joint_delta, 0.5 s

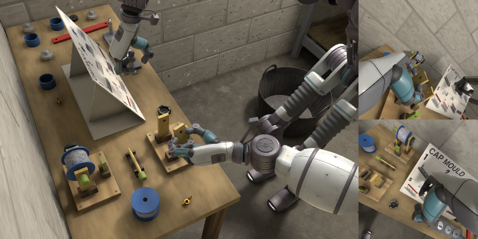R joints 115 52 -82 105 80 -88 53, 700 -219 197, -43 0 -90, 90 -1 -43, 15, tips 24 33 134, 26 83 135, 9 54 93. L joints 81 59 -80 122 -23 -26 172, 691 51 141, 26 -94 -22, -96 -27 0, 17, tips 24 -33 133, 26 -84 134, 9 -56 78. Torso joints 422. Base. Camera 996 577 933, -32 -56 -76, -89 46 3

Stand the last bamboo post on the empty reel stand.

R500500500500500499500499t500500500m500500500 L299417761389448791512485t500494498i501507498m500500501 B500500500
